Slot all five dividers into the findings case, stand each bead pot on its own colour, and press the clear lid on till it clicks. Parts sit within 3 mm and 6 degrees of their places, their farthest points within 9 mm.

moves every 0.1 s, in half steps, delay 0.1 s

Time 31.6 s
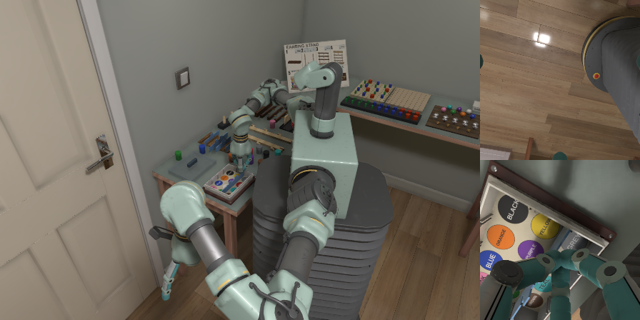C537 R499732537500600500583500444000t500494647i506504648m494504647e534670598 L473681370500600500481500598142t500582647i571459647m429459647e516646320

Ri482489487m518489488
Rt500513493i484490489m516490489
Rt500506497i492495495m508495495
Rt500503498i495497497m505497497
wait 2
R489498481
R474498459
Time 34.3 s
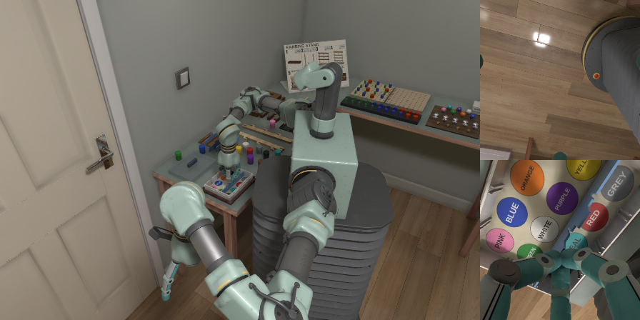C537 R487732521500600500583500444000t500493646i507505647m493504646e513673587 L473681370500600500481500598142t500582647i571459647m429459647e516646320

R482484639500496500500
R480492650t500499500
R478496653
R478498653500498500500
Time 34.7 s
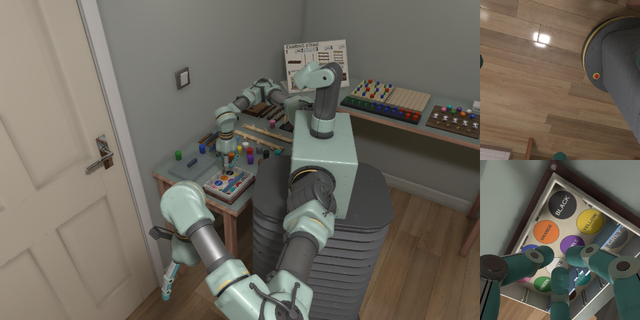C537 R484729541500600500584499445014t500485647i513507647m488507646e528668596 L473681370500600500481500598142t500582647i571459647m429459647e516646320

R478496653502496501500
R479496651
R479496651502496501500
R479496651
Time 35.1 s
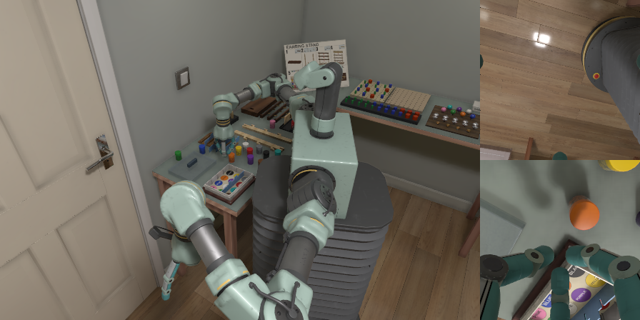C537 R479729569500600500585500447014t500485647i513508647m487507647e543664601 L473681370500600500481500598142t500582647i571459647m429459647e516646320

R479496654
R479498651502496501500
R480498645
R483504623
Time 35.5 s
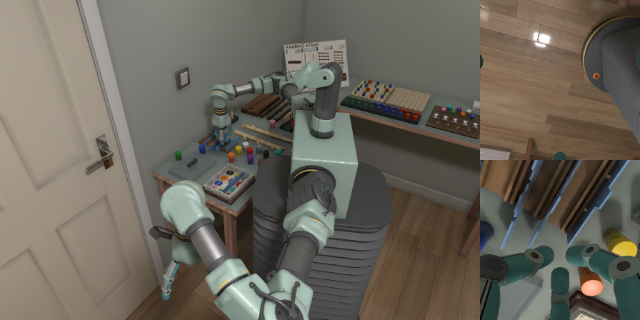C537 R476729594501600499585499448014t500485647i513508647m487508647e545663602 L473681370500600500481500598142t500582647i571459647m429459647e516646320

R488514590
R493518553
R500512526
R501504510
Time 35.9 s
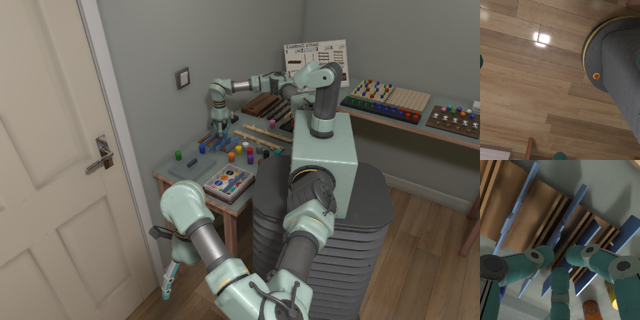C537 R474731608500600500586499449014t500485647i513508647m487508647e543664601 L473681371500600500481500598142t500582647i571459647m429459647e516646320

hold
hold
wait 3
R501496496
hold
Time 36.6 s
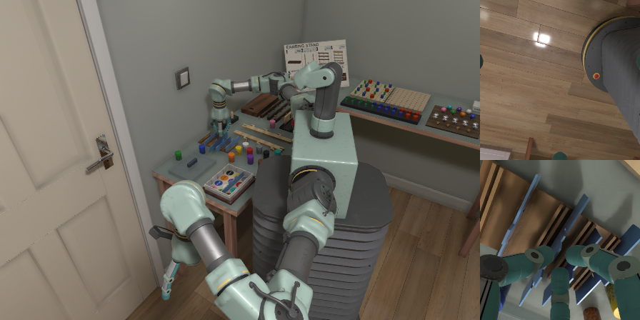C537 R474732609500600500586500449014t500485647i513508647m487508647e543664601 L473681370500600500481500598142t500582647i571459647m429459647e516646320

hold
hold
hold
R503506499
R503514499500498500500
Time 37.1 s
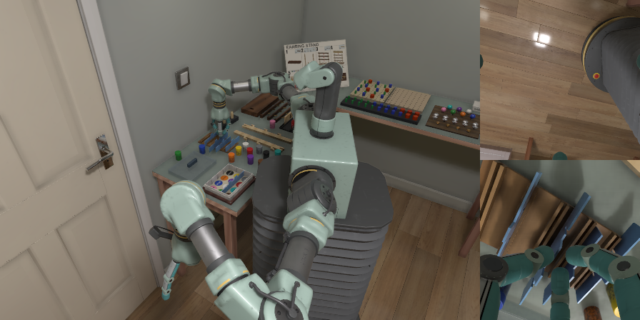C537 R473732609500600500586500449014t500485647i513508647m487507647e543664601 L473681370500600500481500598142t500582647i571459647m429459647e516646320

R503522499
R503522499
R501516498
hold
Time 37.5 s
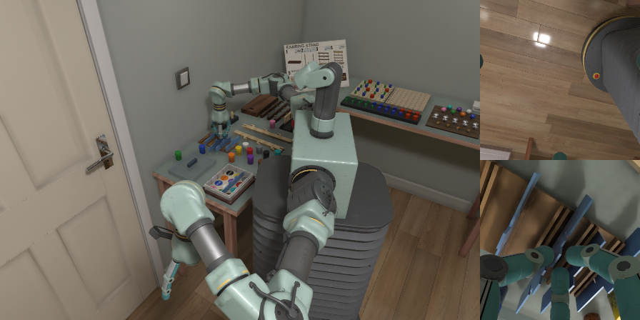C537 R474735609500600500586500450014t500485647i513508647m487508647e543665601 L473681370500600500481500598142t500582647i571459647m429459647e516646320

hold
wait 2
Rt500505500i496497500m504497500
hold
Rt500505500i495497500m504497500
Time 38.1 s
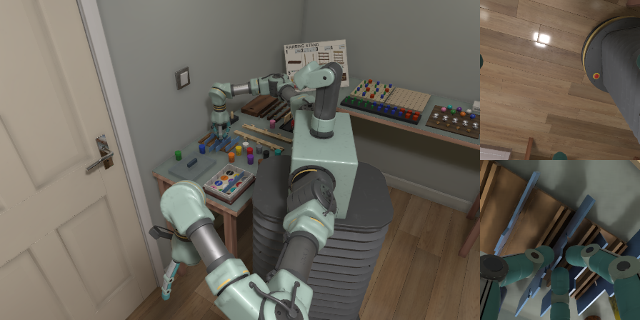C537 R473736609500600500586500450013t500486647i512507647m488507647e543665601 L473681370500600500481500598142t500582647i571459647m429459647e516646320

Rt500505500i495497500m505497500
Rt500500499i495497500m501500500
Rt500502499i497498499m502499499
Rt500507496i491495494m508495494
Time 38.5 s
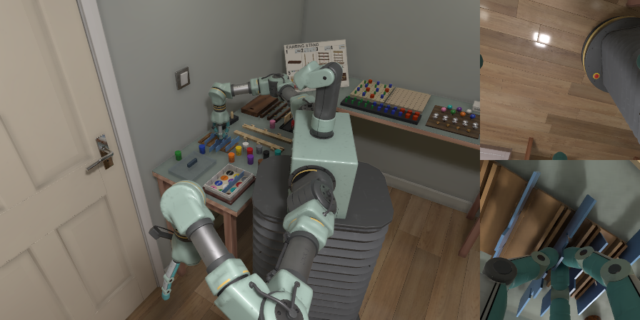C537 R473736609500600500586500450005t500489647i508505648m491505648e543665601 L473681370500600500481500598142t500582647i571459647m429459647e516646320

Rt500513494i486492490m515491491
Rt500515492i483490487m517489488
Ri485490488m516490489
R503490499t500514492i485490489
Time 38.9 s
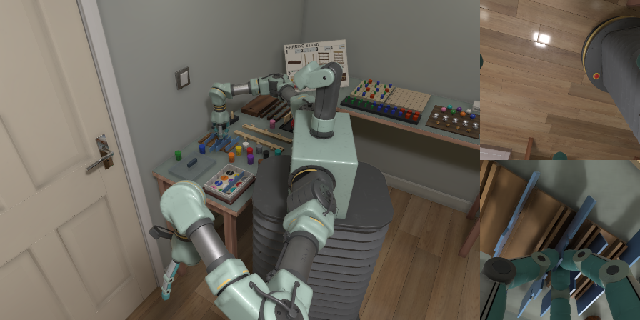C537 R473736609500600500586500450000t500491646i505504646m494504646e543665601 L473681370500600500481500598142t500582647i571459647m429459647e516646320

R503480499
R502460501
R500440500
R503424481
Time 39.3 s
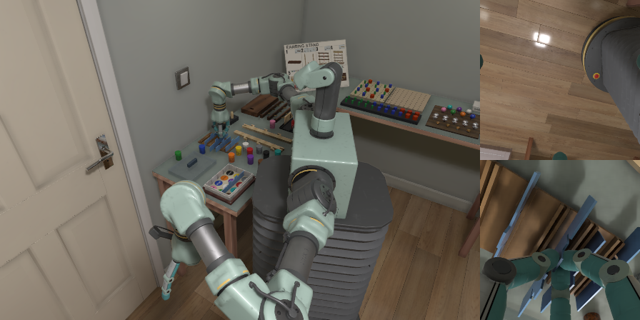C537 R474734609500600500586500450000t500491646i505504646m494504646e543665601 L473681370500600500481500598142t500582647i571459647m429459647e516646320

R511420447500502500500
R518434408e511472505
R524458374503504499500
R525480351
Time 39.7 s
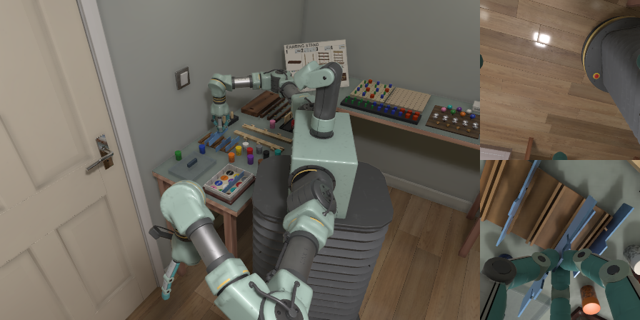C537 R475721600500600500586500449000t500491646i505504646m494504646e546660602 L473681371500600500481500598142t500582647i571459647m429459647e516646320

R528494339503504499500t500514492i486489490m515490490
R527500336501504498500
R529500337501504498500
R529500337501504498500
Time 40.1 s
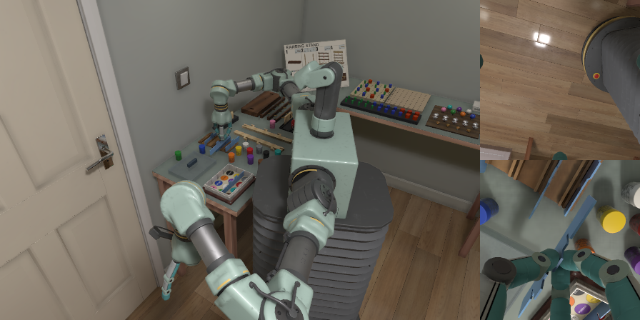C537 R478720574500600502585501447000t500491646i506504646m494504646e542660601 L473681370500600500481500598142t500582647i571459647m429459647e516646320

R529500337502504501500
R530504340500504500500
R527512347500504500500
R523524378500504500500
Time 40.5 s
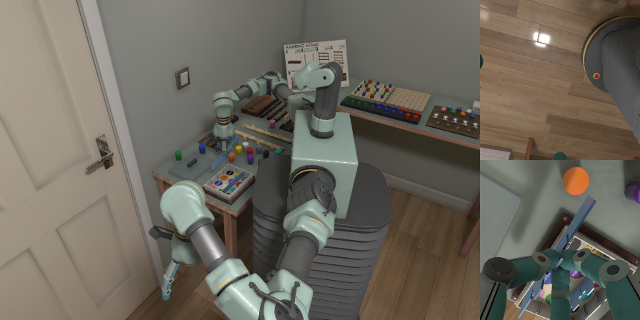C537 R482720551500600504584502446000t500491646i506504646m494504646e532662598 L473681370500600500481500598142t500582647i571459647m429459647e516646320

R515536423
R510536463
R505526489t500515492i486489490m514489490
R504512498
